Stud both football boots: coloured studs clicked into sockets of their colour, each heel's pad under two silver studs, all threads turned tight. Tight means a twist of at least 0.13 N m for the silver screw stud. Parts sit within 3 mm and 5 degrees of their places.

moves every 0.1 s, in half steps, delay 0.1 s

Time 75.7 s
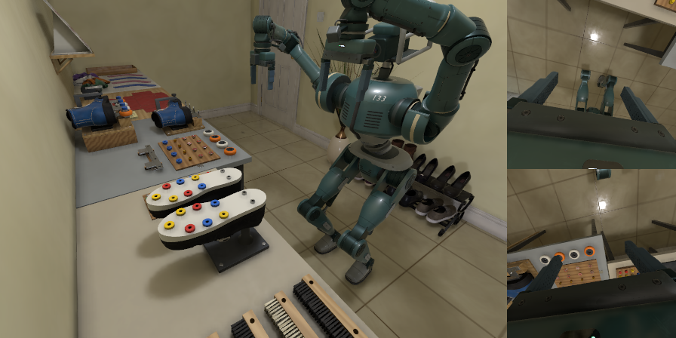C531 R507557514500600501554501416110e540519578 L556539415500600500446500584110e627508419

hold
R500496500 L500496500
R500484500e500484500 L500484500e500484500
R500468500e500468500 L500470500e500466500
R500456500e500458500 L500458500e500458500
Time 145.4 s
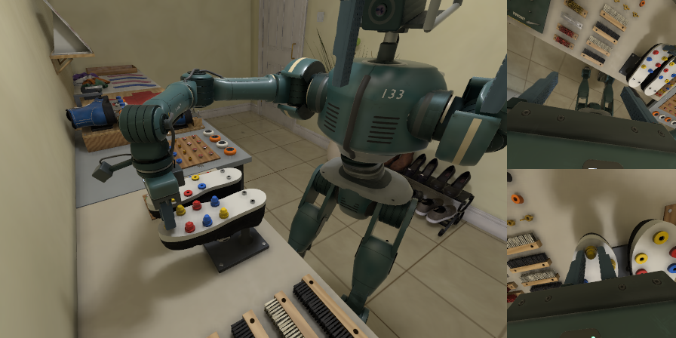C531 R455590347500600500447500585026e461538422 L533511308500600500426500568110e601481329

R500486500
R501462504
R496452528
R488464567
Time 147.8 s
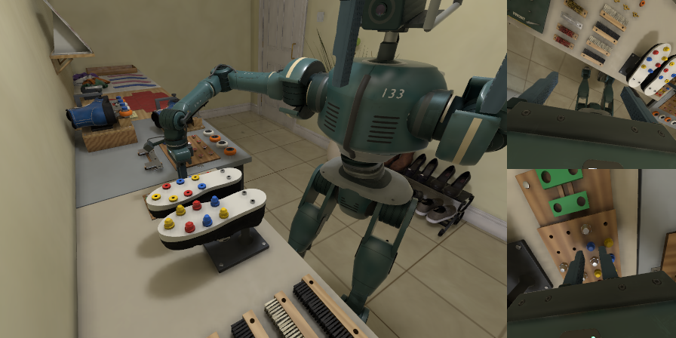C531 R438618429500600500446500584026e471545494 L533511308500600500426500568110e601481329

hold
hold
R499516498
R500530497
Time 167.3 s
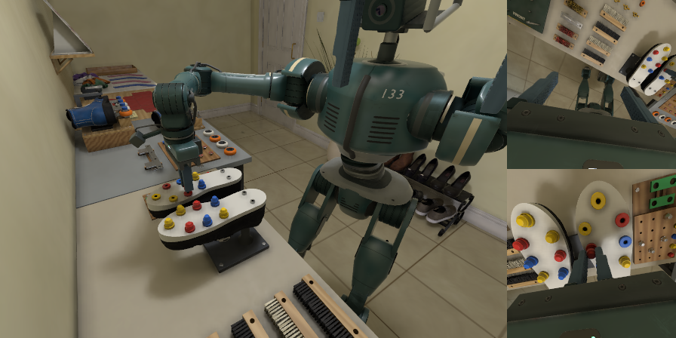C531 R458588375500600500447500585015e456539451 L533511308500600500426500568110e601481330

R500528500
R500530500502500499500
R500536503
R500526503
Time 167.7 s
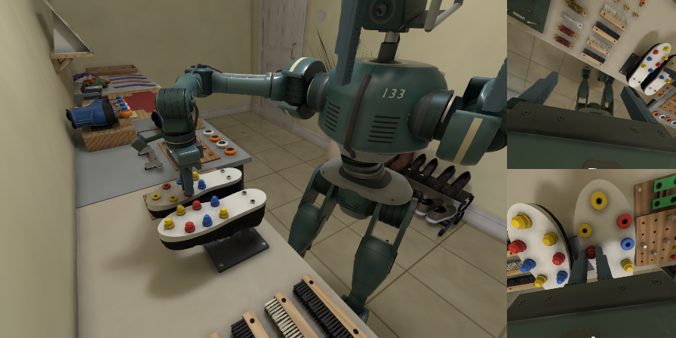C531 R458590375499600499447500585015e456539451 L533511308499600500426500568110e601480330

R501512502
R501504502
R501496502
R500494500
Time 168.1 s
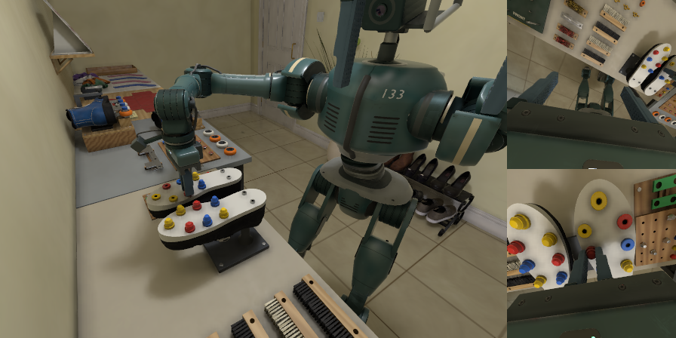C531 R458590375500600500447500585015e456539451 L533512308500600500426500568110e601481330

hold
hold
R501494502500500500511
hold
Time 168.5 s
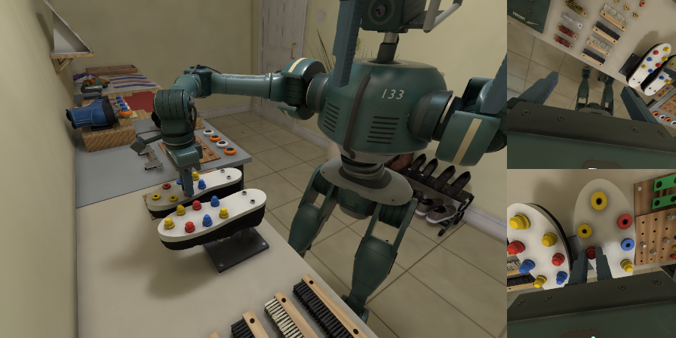C531 R458590375500600500447500585017e456539451 L533511308500600500426500568110e601481330

hold
hold
R498488501
R498466501
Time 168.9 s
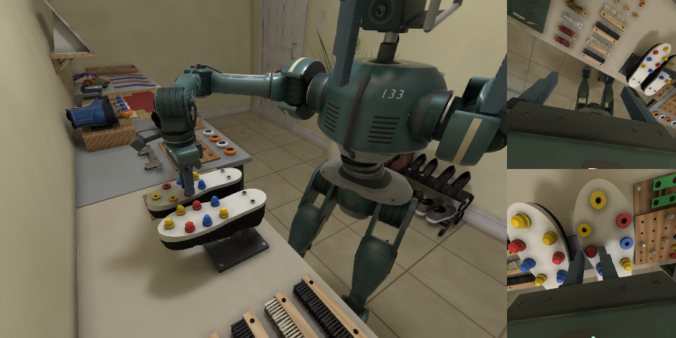C531 R458588376500600500447500585026e456539451 L533511308500600500426500568110e601481330

R494458522
R486470561
R476486588
R475498597
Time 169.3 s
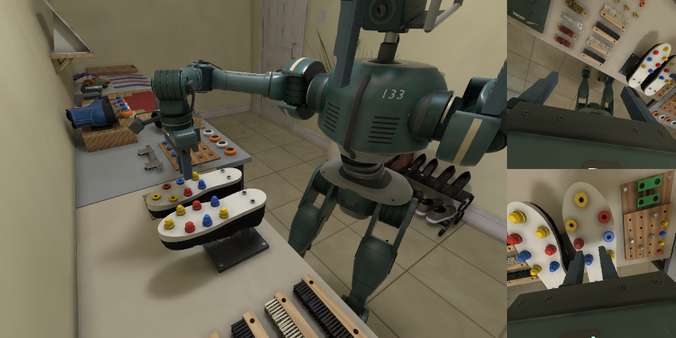C531 R455582387500600500447500585026e457537462 L533511308500600500426500568110e601481330

R475506599
R476514598
R476522598
R475530597500498500500
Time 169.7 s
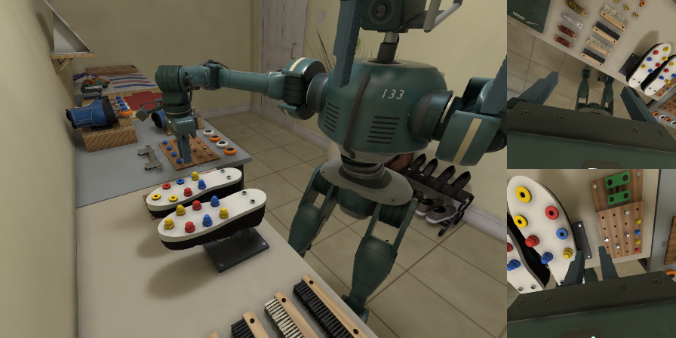C531 R450584406500600500447500585026e461540477 L533511308500600500426500568110e601481330

R474536592
R476544588500500500500
R479554581
R481566574
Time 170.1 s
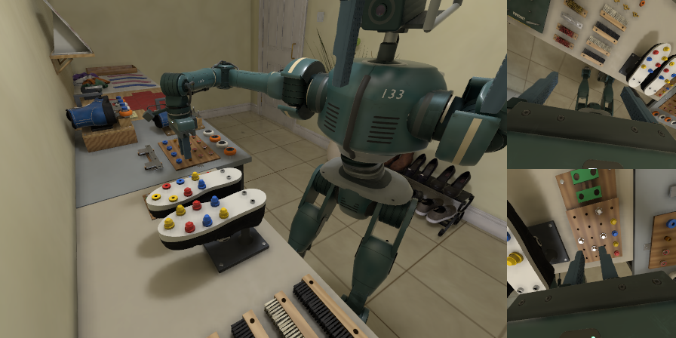C531 R444594428500600500446500584026e473543498 L533511308500600500426500568110e601481330

R483574563
R486578548
R493574533
R496564518
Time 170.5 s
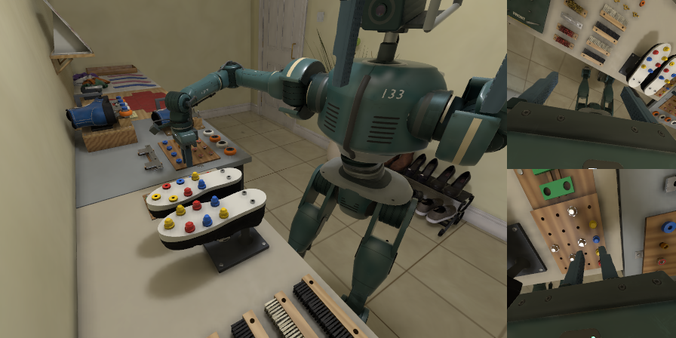C531 R441611440501600500446500584026e478543504 L533511308500600500426500568110e601481330

R498548507
R500530503
R500514500
R500504500
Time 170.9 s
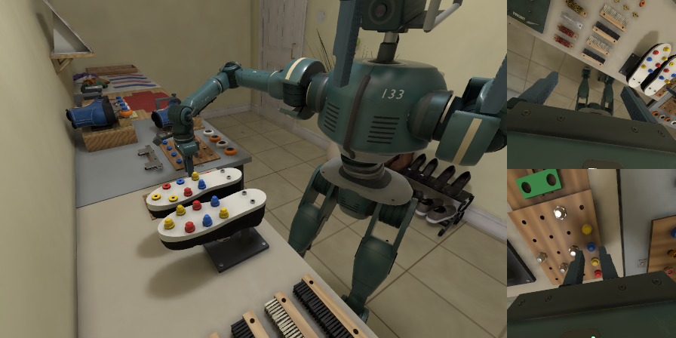C531 R441618441500600500446500584026e478544503 L533511308500600500426500568110e601481330

hold
hold
R500514500
R500530500501502502500
R500530500
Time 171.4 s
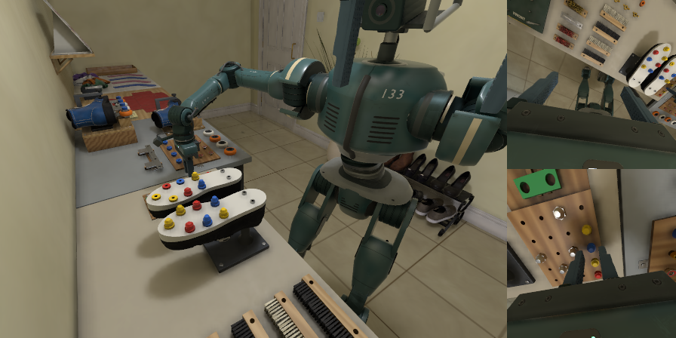C531 R441621441500600500446500584026e477544503 L533511308500600500426500568110e601481330

R500522500
R500512500
hold
hold
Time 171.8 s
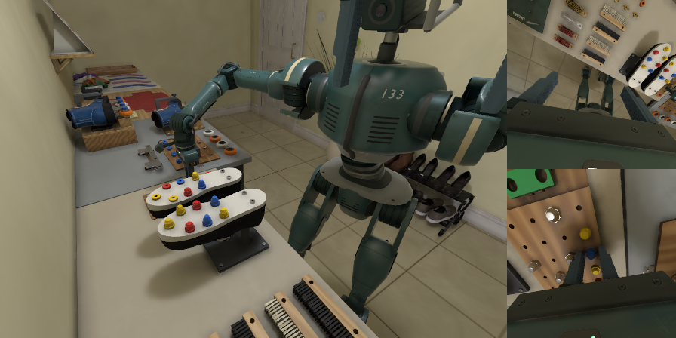C531 R441625441500600501447499585026e477544502 L533511308500600500426500568110e601481330

hold
R500498500498500501474
hold
R500500500
hold
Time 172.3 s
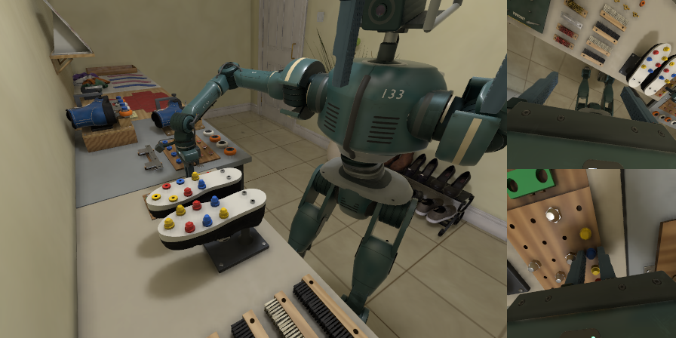C531 R441624441499600500447500585017e477544502 L533511308500600500426500568110e601481330

hold
hold
R500488500
R500464500
R502442489
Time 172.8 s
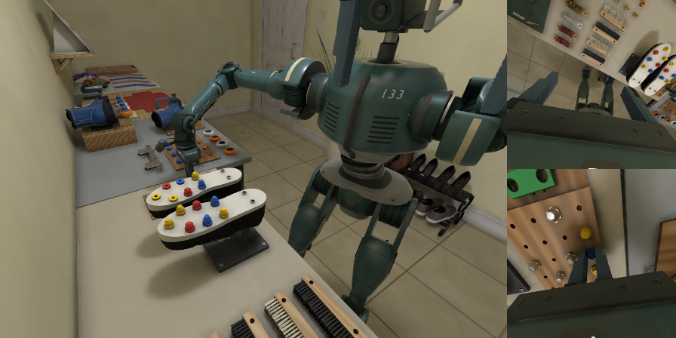C531 R441622441499600500447500585015e478544503 L533511308500600500426500568110e601481330

R505430471
R508426451
R510428437500498497500
R511432432
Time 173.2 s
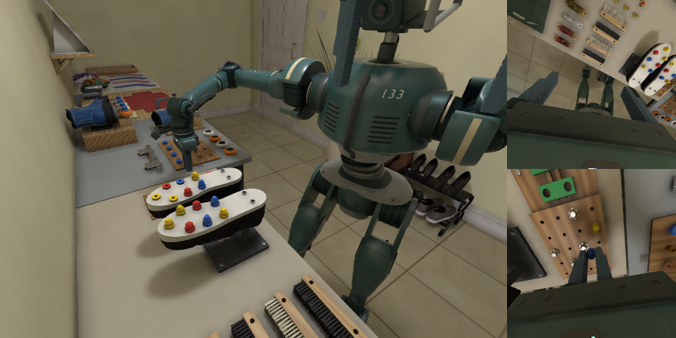C531 R442609435499600500447500585015e476543502 L533511308500600500426500568110e601481330

R511434429
R512436426
R512438423
R514444422
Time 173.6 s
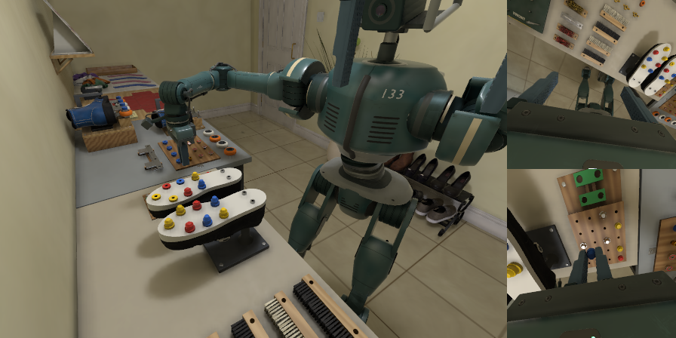C531 R445592417500600500446500584015e466543487 L533511308500600500426500568110e601481330

R514446419e466484425
R513452418e469478423
R513462418
R510482427
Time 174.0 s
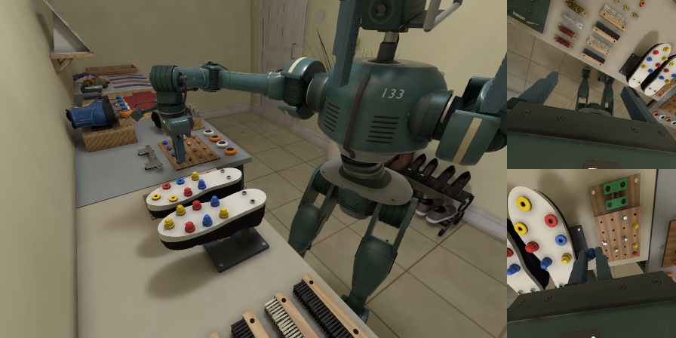C531 R448582401500600500446500584015e460540474 L533511308500600500426500568110e601480330

R509508446
R506522468500500500500
R502520486
R499514496
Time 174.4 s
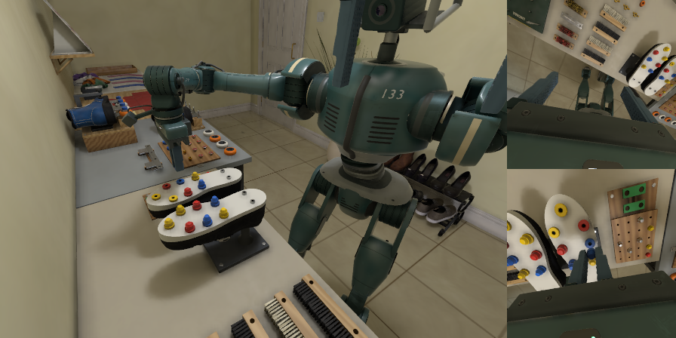C531 R450582388500600500447500585015e457540462 L533511308500600500426500568110e601481330

R500506500
hold
hold
hold
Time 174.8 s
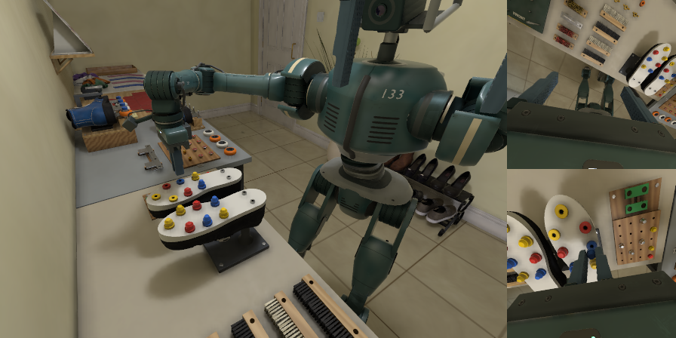C531 R450584388500600500447500585015e457540462 L533511308500600500426500568110e601481330

R500514500
R500528500
R500530500
R500524500
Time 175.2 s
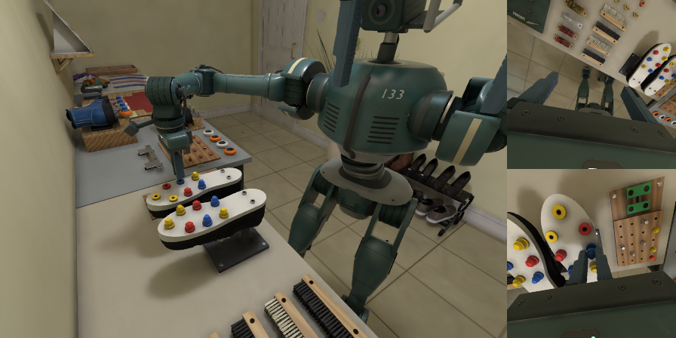C531 R450588388500600500446500584015e457542463 L533511308500600500426500568110e601481330

R500524500
R500526500
R500532500
R498536501
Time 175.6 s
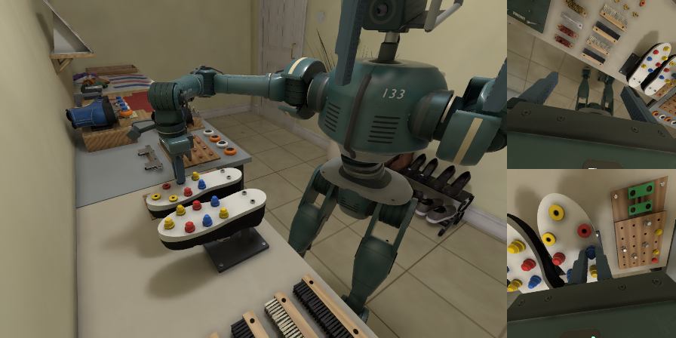C531 R450590388499600499447500585015e457543463 L533511308499600500426500568110e601480330

R498528501
R500516500
R500506500
R500498500
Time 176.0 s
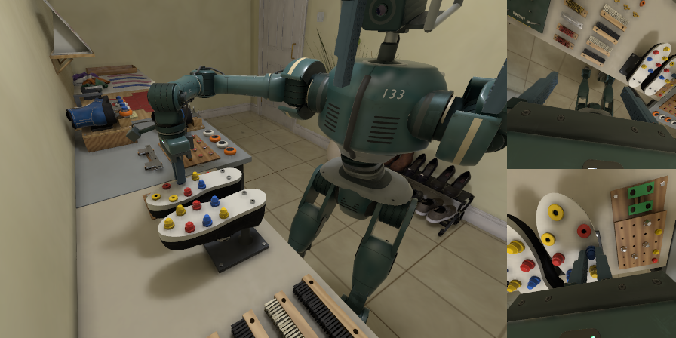C531 R450590388499600500446500584015e457543463 L533512308500600500426500568110e601481330

R500496500
hold
hold
R500496500500500500511
hold
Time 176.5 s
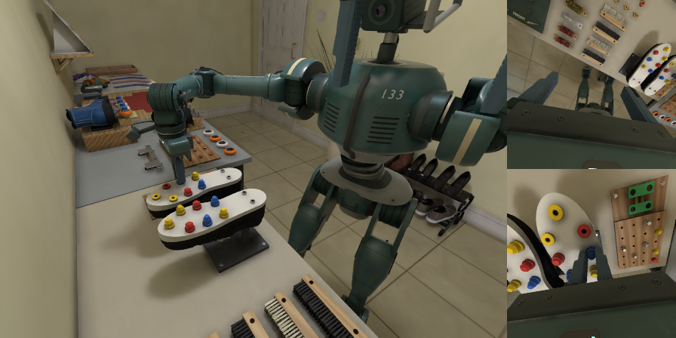C531 R450590388500600500446500584015e457543463 L533511308500600500426500568110e601481330

R500498500
hold
R500486500
R500460500
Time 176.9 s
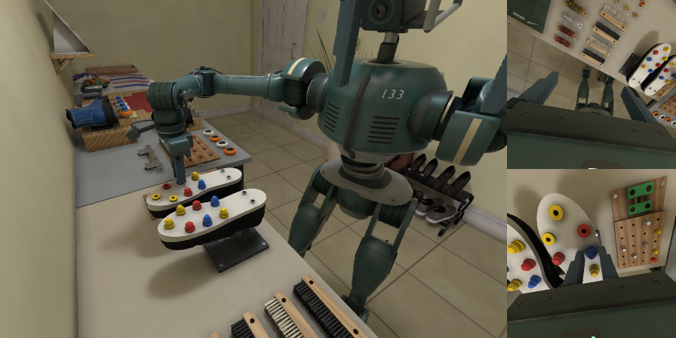C531 R450589388500600500446500584026e457543463 L533511308500600500426500568110e601481330

R494454519
R483474553
R474502578
R471534587
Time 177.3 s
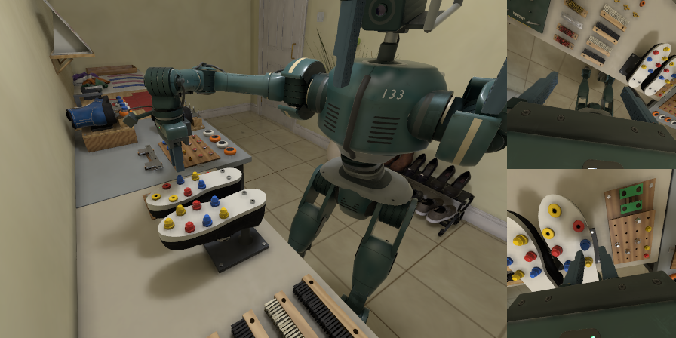C531 R447582396500600500447500585026e459541471 L533511308500600500426500568110e601481330

R472558586
R474566582500500500500
R473570581
R474572578
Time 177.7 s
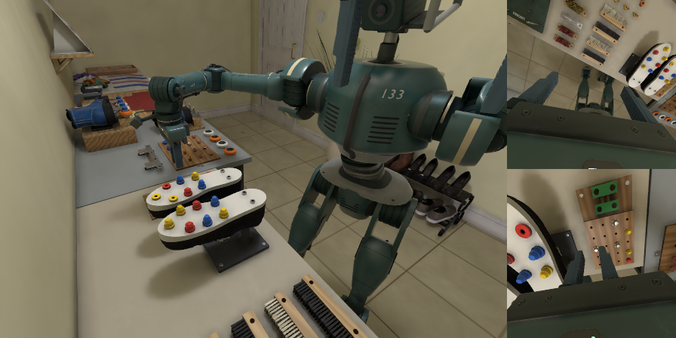C531 R442593412500600500446500584026e464544484 L533511308500600500426500568110e601481330

R473572573
R476570568
R481566557
R485554544
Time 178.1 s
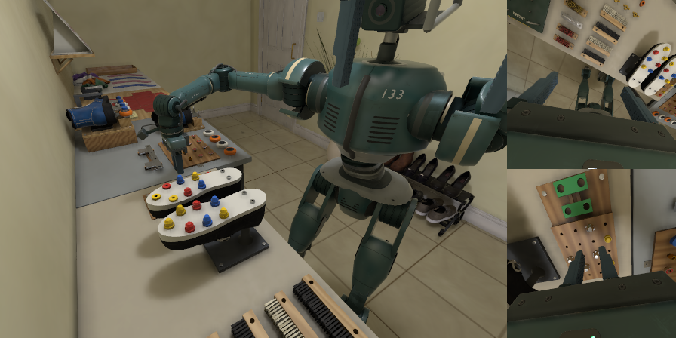C531 R436610430500600500446500584026e472545496 L533511308500600500426500568110e601481330

R489538528
R495526516
R498514507
hold
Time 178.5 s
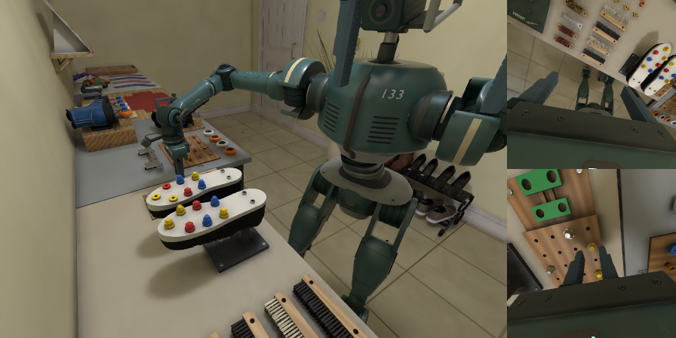C531 R434618436500600500446500584026e473545498 L533511308500600500426500568110e601481330

hold
hold
R502516499
R502530499498502501500
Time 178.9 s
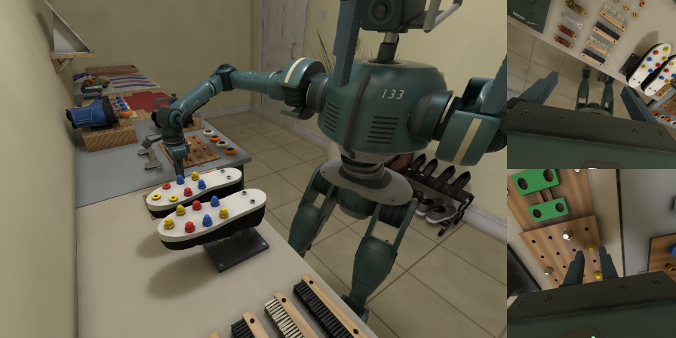C531 R434620436500600500446500584026e473545497 L533511308500600500426500568110e601481330

R500530500
R500522500
R500512500
hold
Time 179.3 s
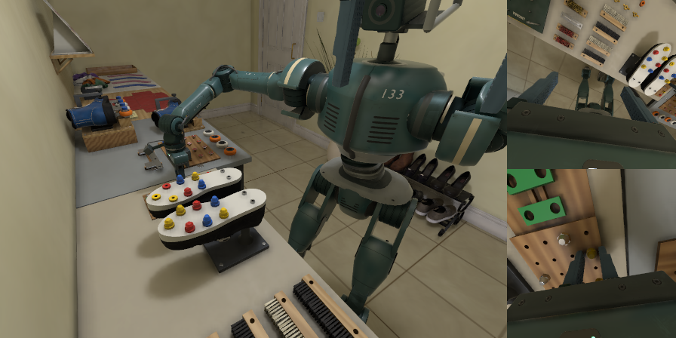C531 R434625436500600500447500585026e472546497 L533511308500600500426500568110e601481330

hold
R500500500500500500474
hold
hold
hold
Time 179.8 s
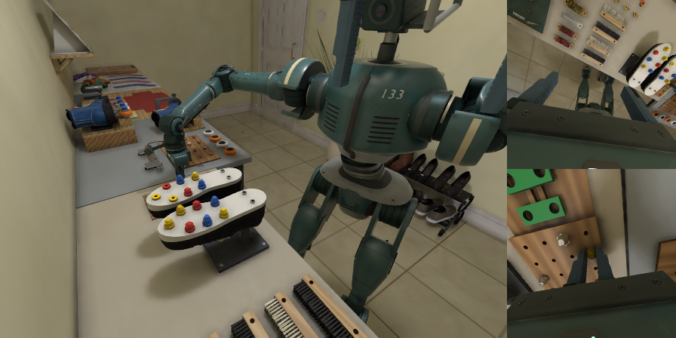C531 R434625436500600500447500585016e472546497 L533511308500600500426500568110e601481330

R500496500
R500474500
R499448498
R502424493
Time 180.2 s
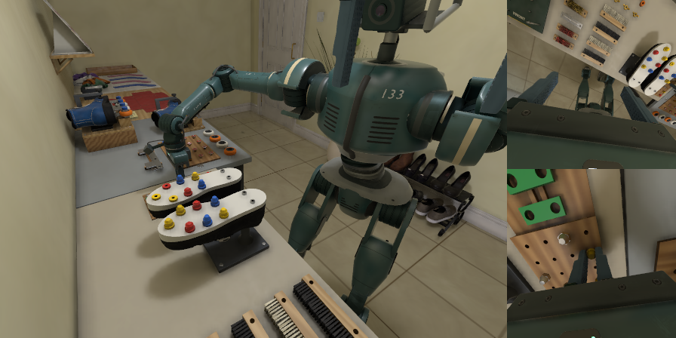C531 R434623436500600500447500585015e473545497 L533511308500600500426500568110e601481330

R505410484
R507406467
R513410450
R516420435502498499500
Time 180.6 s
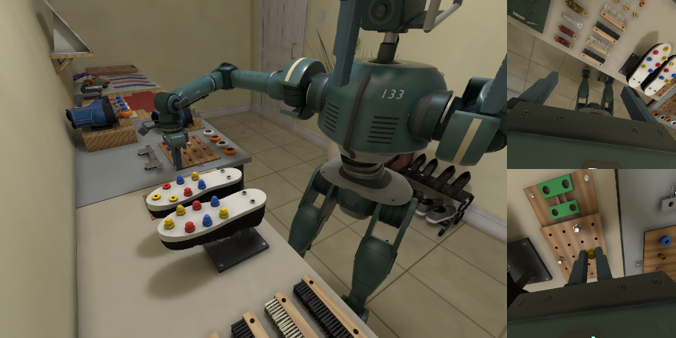C531 R435601430499600499447500585015e471544496 L533511308500600500426500568110e601481330

R519432423e463492445 Le499500498
R520444414
R521450409
R523462405
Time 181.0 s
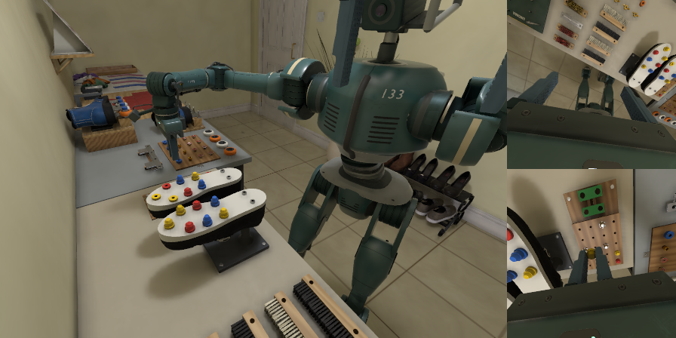C531 R439587413500600500447500585015e463542481 L533511308500600500426500568110e601481330

R524470402
R525478398
R525484401
R522492403
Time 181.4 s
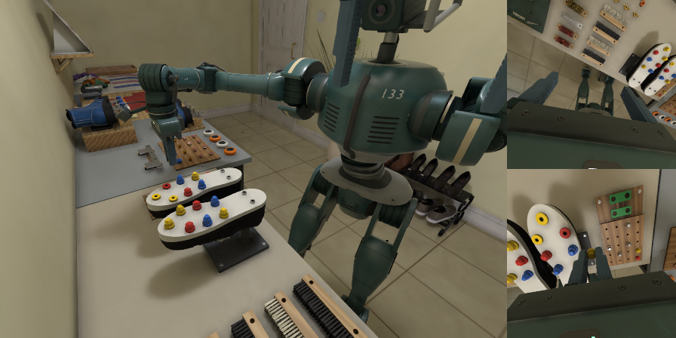C531 R444581394500600500447500585015e458541467 L533511308500600500426500568110e601481330

R521500409e492490413
R518510424e497494430
R513516445e500500450
R507516470
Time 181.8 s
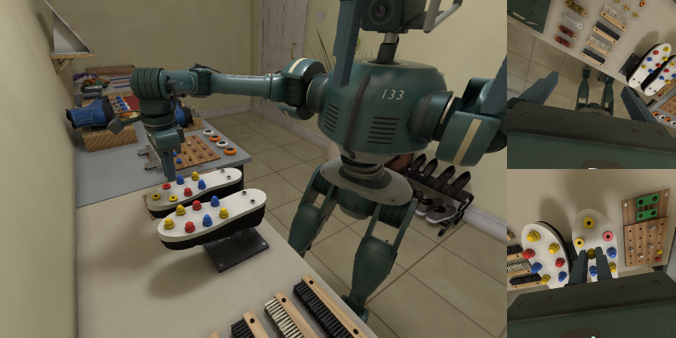C531 R450581373500600500447500585015e456539446 L533511308500600500426500568110e601481330

R503514488
R502508496
R500504500
hold
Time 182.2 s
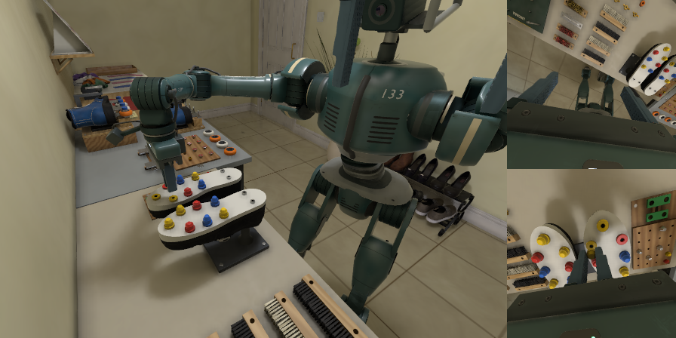C531 R450584370499600500447500585015e456540444 L533511308500600500426500568110e601481330

hold
R500514500
R500526500502500499500
R500528500
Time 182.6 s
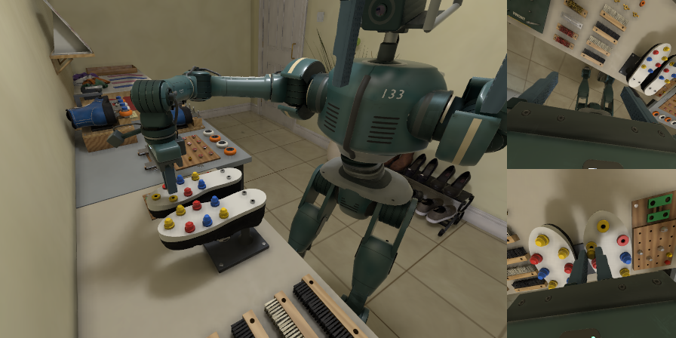C531 R450586370500600500447500585015e456541444 L533511308500600500426500568110e601481330

R500522500
R500524500
R500526500
R500530500
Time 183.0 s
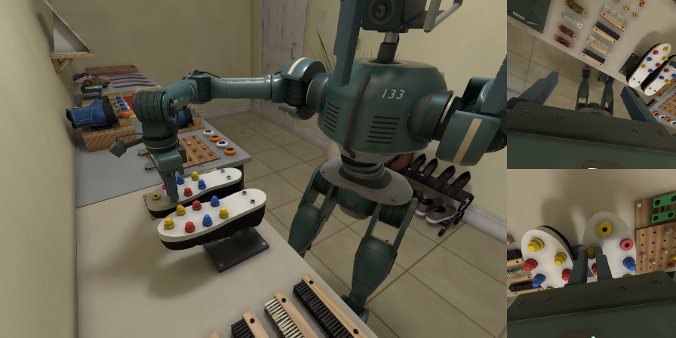C531 R450590370500600500447500584015e456543445 L533511308500600500426500568110e601481330

R500534500
R500524503
R498510501
R498502501
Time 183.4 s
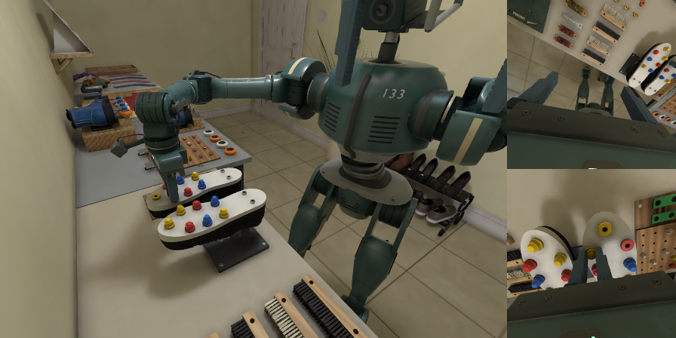C531 R451590370500600500447500584015e456543445 L533512308500600500426500568110e601481330

R500494500
hold
R500492500
hold
hold
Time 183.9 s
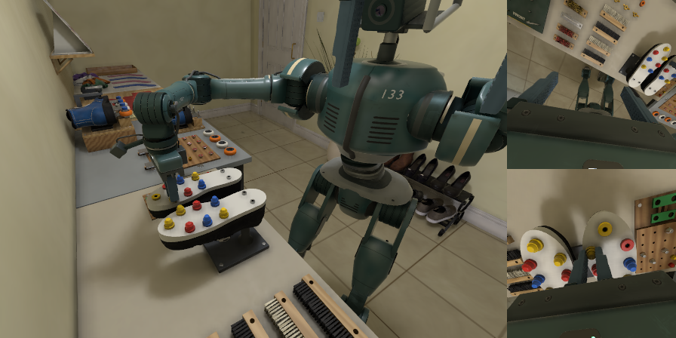C531 R451590370500600500447500584015e456543445 L533511308500600500426500568110e601481330

R498492501500500500511
hold
R501498502500500500500
hold
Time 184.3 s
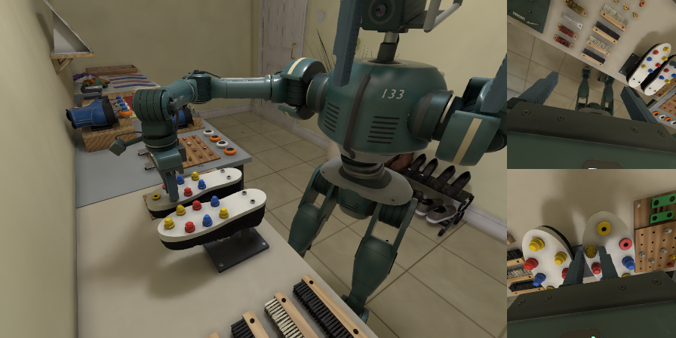C531 R450589370500600500447500585026e456542445 L533511308500600500426500568110e601481330

R501490502
R501466504
R502456526
R504468562
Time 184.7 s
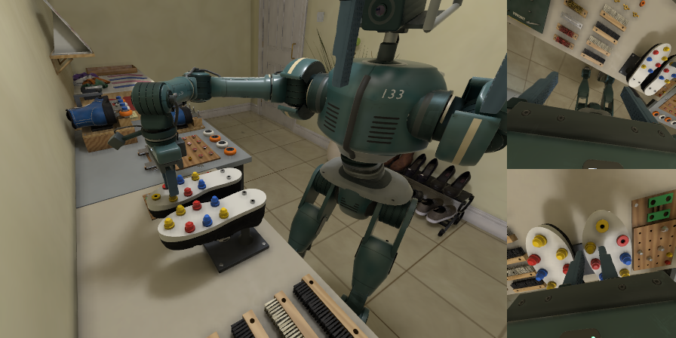C531 R451583372500600500447500585026e456540447 L533511308500600500426500568110e601481330

R508486590
R508496600
R509504601
R509510601
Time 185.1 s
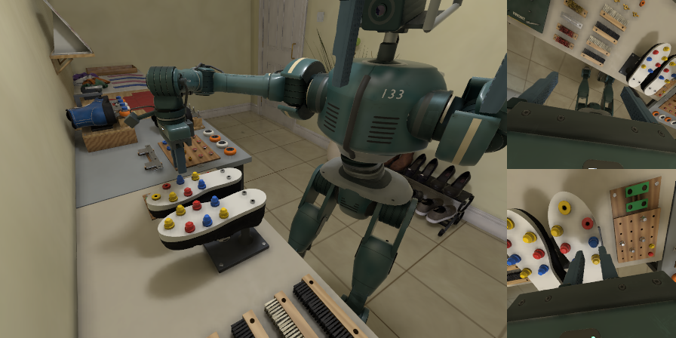C531 R452582393500600500447500585026e458541467 L533511308500600500426500568110e601481330

R509514601
R509518601
R506524598
R506530598
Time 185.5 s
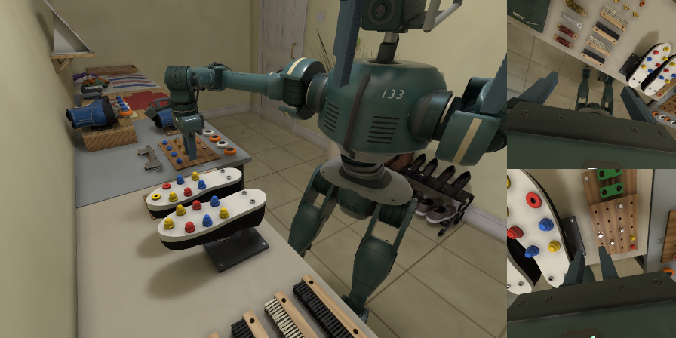C531 R453585413500600500447500585026e464542484 L533511308500600500426500568110e601481330

R508536597
R507542592
R505550586
R506560581e565498559
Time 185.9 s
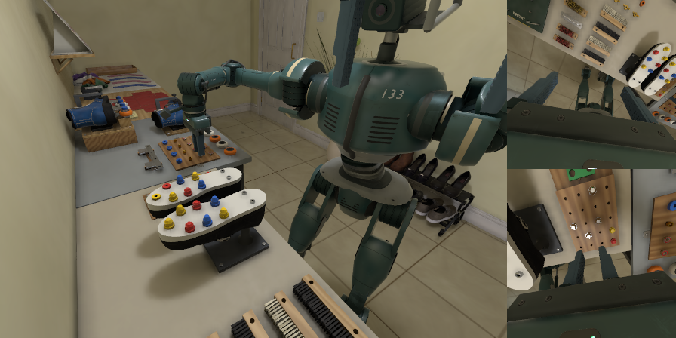C531 R455595436500600500446500584026e481542507 L533511308500600500426500568110e601481330

R505570569e555500546
R503576553e539496528
R502572536e521494514
R503562520500502500500
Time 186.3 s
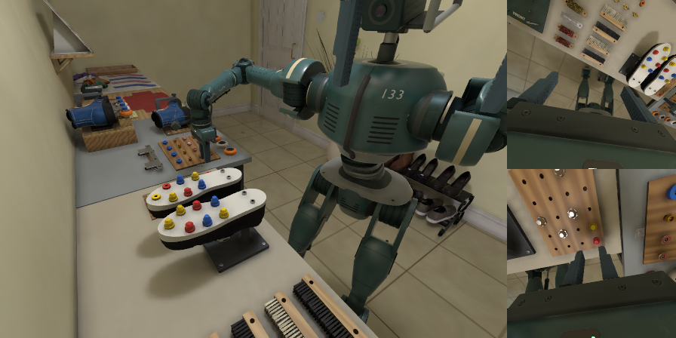C531 R456611449500600500446500584026e490541514 L533511308500600500426500568110e601481330

R502546509
R500530503
R498514501
R500504500
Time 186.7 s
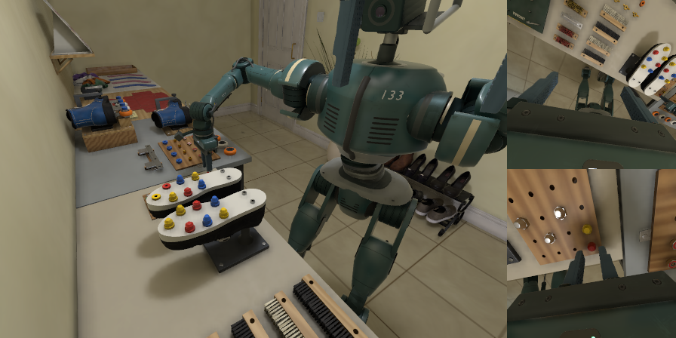C531 R456618450500600500447500585026e490541513 L533511308500600500426500568110e601481330

hold
hold
hold
R498514501
R498530501
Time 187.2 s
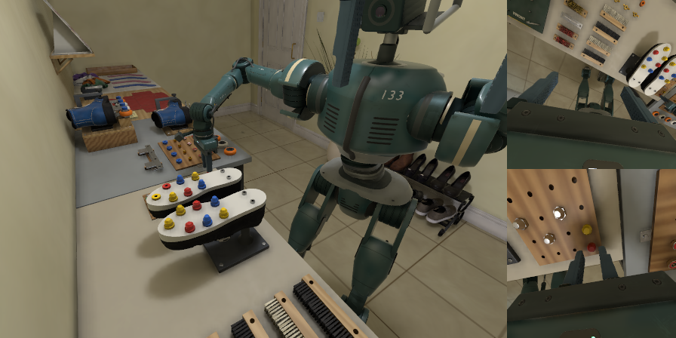C531 R456620450500600500447500585026e490541513 L533511308500600500426500568110e601481330

R500530500
R500522500
hold
R500502500
